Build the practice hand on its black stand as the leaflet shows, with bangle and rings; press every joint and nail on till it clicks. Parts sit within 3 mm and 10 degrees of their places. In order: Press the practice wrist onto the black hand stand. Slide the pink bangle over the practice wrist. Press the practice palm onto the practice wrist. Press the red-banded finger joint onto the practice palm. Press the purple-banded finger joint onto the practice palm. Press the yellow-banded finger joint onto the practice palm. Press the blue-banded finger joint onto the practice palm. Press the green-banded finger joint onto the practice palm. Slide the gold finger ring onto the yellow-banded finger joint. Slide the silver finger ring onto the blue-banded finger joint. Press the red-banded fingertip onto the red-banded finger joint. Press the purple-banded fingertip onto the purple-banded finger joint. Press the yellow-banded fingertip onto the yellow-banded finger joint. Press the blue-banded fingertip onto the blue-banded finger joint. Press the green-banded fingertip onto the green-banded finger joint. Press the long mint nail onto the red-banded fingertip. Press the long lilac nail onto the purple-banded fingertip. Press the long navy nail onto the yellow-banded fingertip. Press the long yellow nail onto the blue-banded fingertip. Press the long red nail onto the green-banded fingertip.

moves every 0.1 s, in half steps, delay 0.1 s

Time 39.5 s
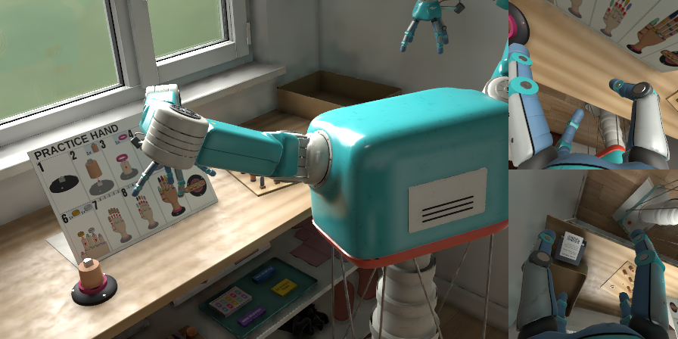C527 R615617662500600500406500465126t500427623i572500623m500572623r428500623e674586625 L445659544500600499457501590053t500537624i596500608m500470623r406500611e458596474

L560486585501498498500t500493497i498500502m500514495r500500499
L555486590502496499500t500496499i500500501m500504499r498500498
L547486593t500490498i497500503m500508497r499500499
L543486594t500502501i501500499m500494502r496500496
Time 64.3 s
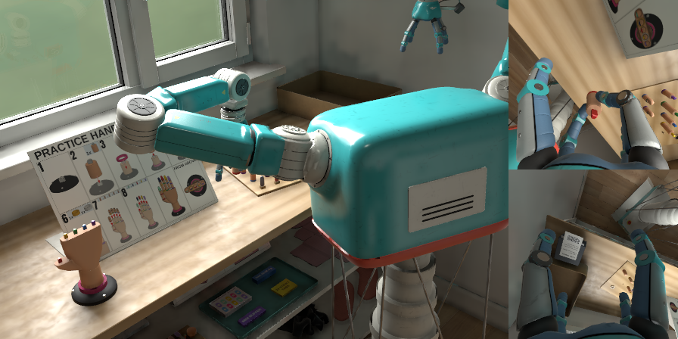C527 R615617662500600500406500465126t500427623i572500623m500572623r428500623e674586624 L475662570497600498412498548014t500514622i576500621m500486622r423500621e435606511

L424480430501430502500e544500383
L424480430500432500500e548506399
L422480431500430500500
L422480431499430502500m500523486r502500500
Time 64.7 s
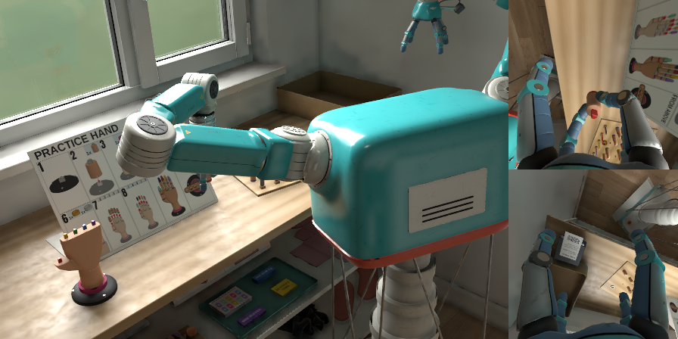C527 R615618662500600500406500465126t500427623i572500623m500572623r428500623e674586624 L458658554498600497400497496014t500514622i576500621m500486622r423500621e444606485

L424480430499432502500
L424480432501434502500e545500447
L421480429501434502500e540502457
L424480430499434502500e534498467
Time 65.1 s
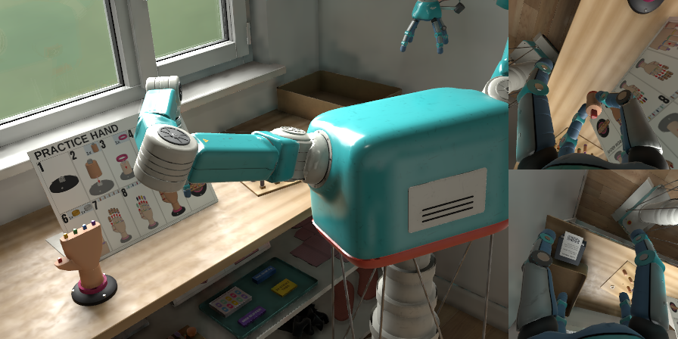C527 R615617662500600500406500465126t500427623i572500623m500572623r428500623e674586624 L441654539498600496416497446014t500514622i576500621m500486622r425500622e455605470

L424480430499434502500t500484490m500522487e529494477
L424478430499438502500e523492485
L424480430501440502500e516492491
L424480430501440502500e508492498
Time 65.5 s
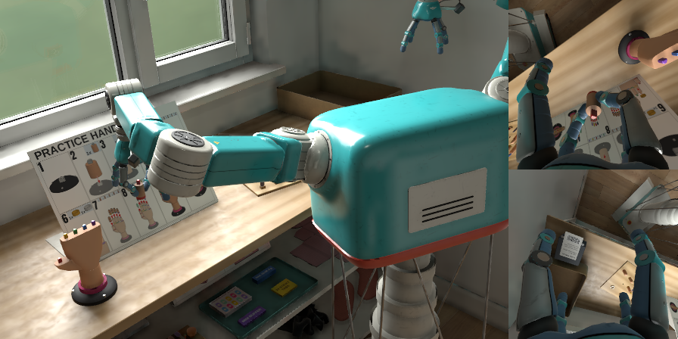C527 R615618662500600500406500465126t500427623i572500623m500572623r428500623e674586624 L424650524499600495451495413014t500514622i576500621m500486622r425500622e461604465

L424480430501442502500e501492502
L424482432499444502500e494492508
L424484432499446502500e487492514
L422488433501448502500e483496520
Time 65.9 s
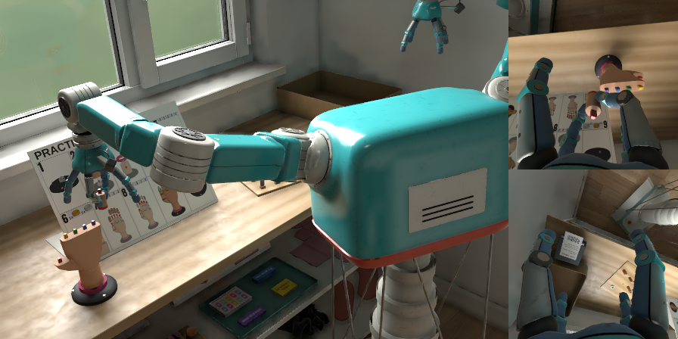C527 R615617662500600500406500465126t500427623i572500623m500572623r428500623e674586624 L407646509500600495495495400014t500513622i576500621m500486622r425500622e462603466

L427496434501452502500e477500521
L432508438499458502500
L449522454499468502500
L473536477499480502500t500485491m500522487
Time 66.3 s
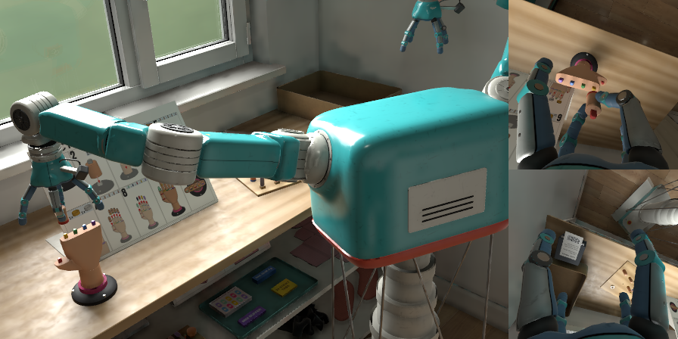C527 R615617662500600500406500465126t500427623i572500623m500572623r428500623e674586624 L391646495501600496531495405014t500513622i576500621m500486622r425500622e457602470

L492540494501490502500
L499540498
L501540498
L502540499
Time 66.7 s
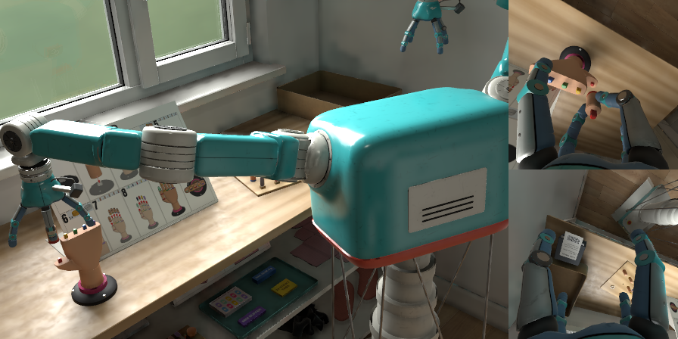C527 R615617662500600500406500465126t500427623i572500623m500572623r428500623e674586624 L387655492501600496540496409014t500513622i576500621m500486622r425500622e455603471

L500532500e499510496
L500522500e497512497
L500512500
hold
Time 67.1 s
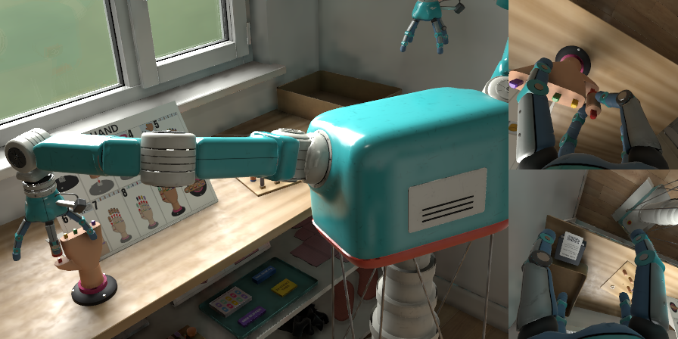C527 R615617662500600500406500465126t500427623i572500623m500572623r428500623e674586624 L387662492501600496540496409014t500513622i576500621m500486622r425500622e455605470

hold
hold
L502500499504500501500
L503502497509500502500
L503502497
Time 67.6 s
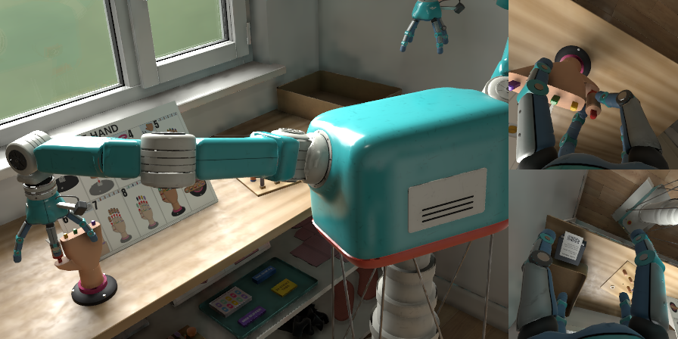C527 R615617662500600500406500465126t500427623i572500623m500572623r428500623e674586624 L387663492500600497540497408014t500513622i576500621m500486622r425500622e456605470

hold
L500502500
L500506500
L500506500
